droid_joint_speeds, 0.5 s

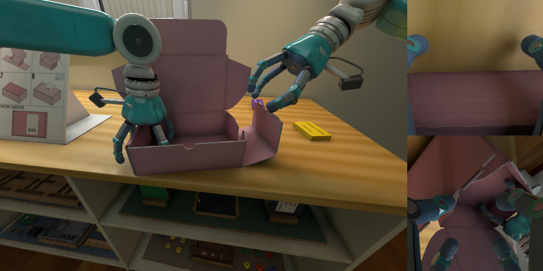R joints 54 46 -37 96 97 -79 -47, 474 -126 131, -8 65 -75, -8 75 66, 54, tips 0 -34 123, 35 0 123, 0 34 123, -34 0 123. L joints 75 36 -76 93 77 -89 -58, 456 131 20, -1 12 -99, 65 76 8, 116, tips 0 61 123, 62 0 123, 0 -68 123, -64 0 122. Torso joints 352. Base. Head 0 31. Camera 165 -1 225, 86 0 -51, 0 -100 0

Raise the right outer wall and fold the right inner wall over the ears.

[-0.26, 0.26, 0.18, -0.03, 0.02, -0.02, -0.84, 0.50, 0.000, -0.011, 0.000, 0.007, 0.000, 0.000, 0.000, 0.007, 0.000, -0.010, 0.000, -0.001, 0.00, 0.00, 0.00, 0.00, 0.00, 0.00, 0.00, 0.21, 0.000, 0.000, 0.000, 0.000, 0.000, 0.000, 0.000, 0.000, 0.000, 0.003, 0.000, 0.001, 0.000, 0.000, 0.000, 0.000, 0.00, 0.00]
